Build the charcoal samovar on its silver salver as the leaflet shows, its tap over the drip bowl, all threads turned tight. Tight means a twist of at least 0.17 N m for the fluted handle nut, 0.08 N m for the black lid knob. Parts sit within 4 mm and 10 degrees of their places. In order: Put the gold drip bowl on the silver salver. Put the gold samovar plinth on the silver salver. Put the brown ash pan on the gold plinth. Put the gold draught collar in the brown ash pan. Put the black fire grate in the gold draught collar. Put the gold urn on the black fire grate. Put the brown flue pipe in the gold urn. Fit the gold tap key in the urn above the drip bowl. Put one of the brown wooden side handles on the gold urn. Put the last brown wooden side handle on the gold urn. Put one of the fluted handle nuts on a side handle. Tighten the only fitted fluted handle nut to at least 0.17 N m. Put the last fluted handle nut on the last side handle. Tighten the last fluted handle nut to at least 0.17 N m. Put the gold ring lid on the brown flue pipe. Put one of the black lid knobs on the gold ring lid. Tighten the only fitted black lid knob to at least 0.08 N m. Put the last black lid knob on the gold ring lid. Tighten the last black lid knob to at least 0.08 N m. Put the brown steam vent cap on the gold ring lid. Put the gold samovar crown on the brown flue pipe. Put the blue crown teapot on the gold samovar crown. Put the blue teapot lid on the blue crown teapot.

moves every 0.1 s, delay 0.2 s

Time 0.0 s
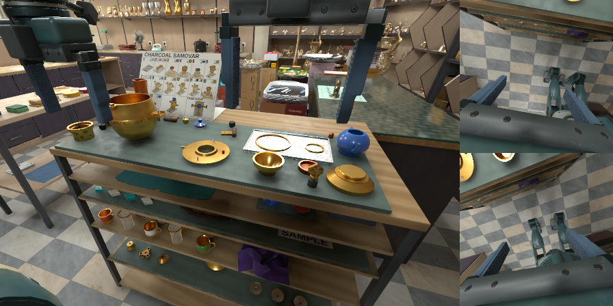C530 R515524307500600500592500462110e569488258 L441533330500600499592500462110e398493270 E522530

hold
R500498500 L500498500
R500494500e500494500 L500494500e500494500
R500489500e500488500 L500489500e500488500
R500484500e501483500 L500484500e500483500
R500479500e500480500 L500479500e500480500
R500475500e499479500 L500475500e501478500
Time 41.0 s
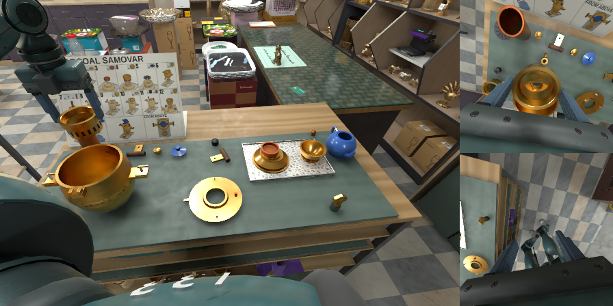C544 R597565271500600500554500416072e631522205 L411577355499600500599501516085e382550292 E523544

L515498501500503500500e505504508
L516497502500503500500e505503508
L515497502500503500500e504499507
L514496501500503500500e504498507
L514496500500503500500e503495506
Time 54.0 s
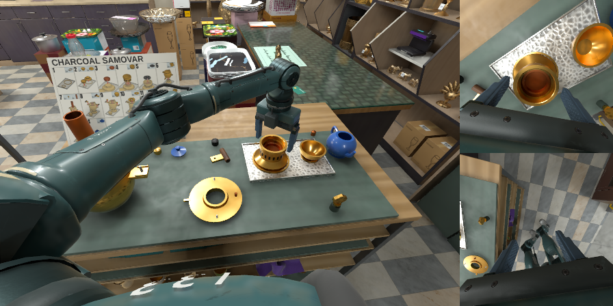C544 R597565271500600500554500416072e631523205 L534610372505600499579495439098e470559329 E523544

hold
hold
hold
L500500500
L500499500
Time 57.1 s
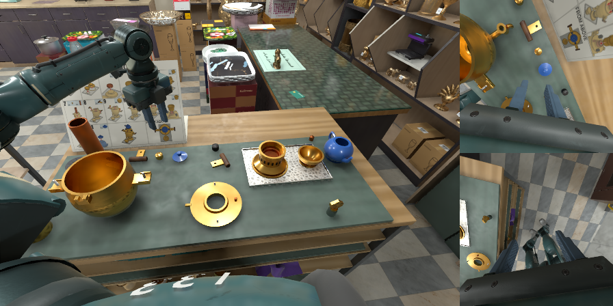C544 R597565271500600500554500416072e631522205 L446594372501600502552498586033e401552315 E523544

L446495500500471500500
L446496500499471500500
L446496500499470500500
L446495501500470500500
L446495500500471500500
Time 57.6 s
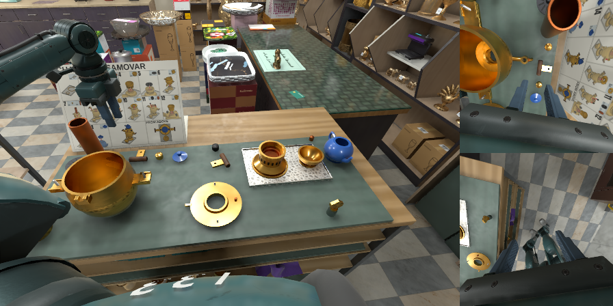C544 R597565271500600500554500416072e631522205 L416591372500600501497499600033e390548304 E523544

L446496500500471500500
L447499500500471500500
L449504500499472501500
L455515500499475501500
L463527500500479500500
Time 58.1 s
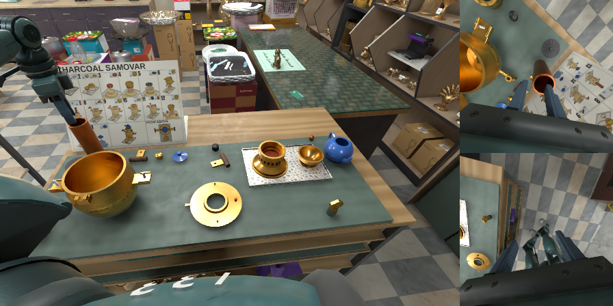C544 R597565271500600500554500416072e631522205 L386590372501600500443500582033e385545298 E523544

L474537500500485500500
L484541500500492501500
L493538500501497501500
L498530500501499500500
L500516500
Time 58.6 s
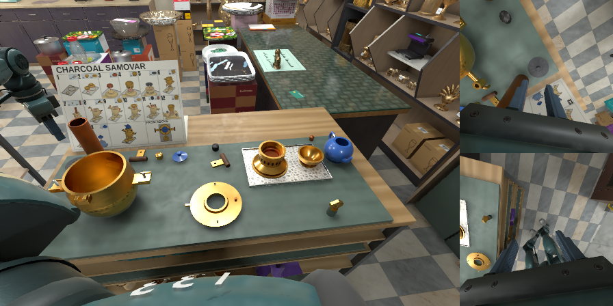C544 R597565271500600500554500416072e631522205 L371607372500600499421501562033e386548299 E523544

hold
L500500500
L500500500
L500502500
L498509500
L496517499
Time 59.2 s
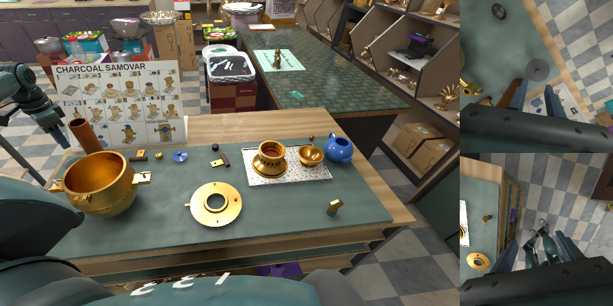C544 R597565271500600500554500416072e630522205 L370613372500600500421500561033e387550299 E523544

L497522499
L499525499e503505504
L500527499e505506506
L500526500500500501500
L499524500
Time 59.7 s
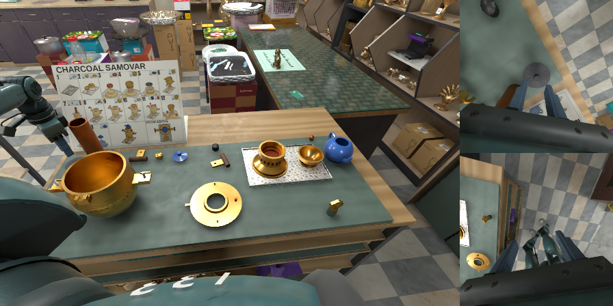C544 R597565271500600500554500416072e631522205 L369623372501600500421501561033e388552301 E523544

L500520500
L500511500
hold
L500500500
hold
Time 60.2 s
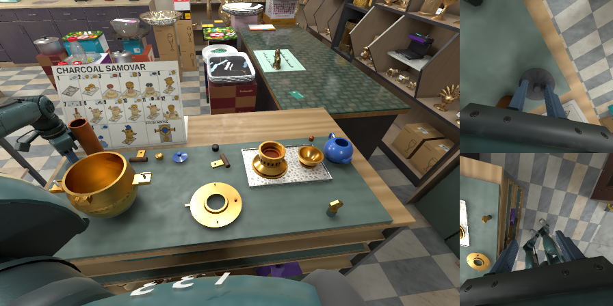C544 R597566271500600500554500416072e631523205 L369635372500600500421500561033e391558303 E523544

L500500500500500500468
hold
hold
hold
hold
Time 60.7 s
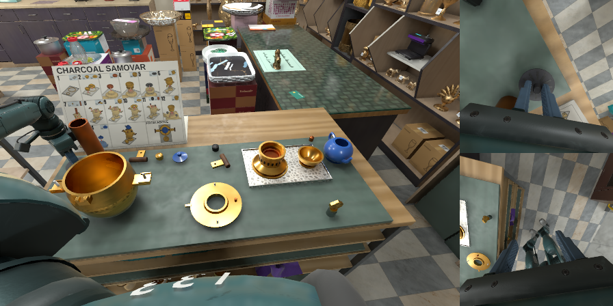C544 R597566271500600500554500416072e631523205 L369635372500600500421500561017e391558303 E523544

hold
L500498500
L500485500
L500470501
L500460500
L501456500
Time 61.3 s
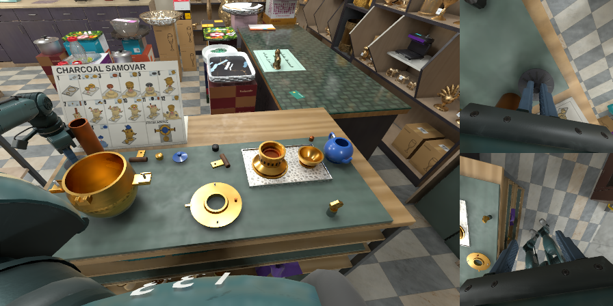C544 R597566271500600500554500416072e631523205 L369630372500600500421500561013e390557302 E523544

L500455500
L500456500
L501456500
L503456501
L510456501500502500500
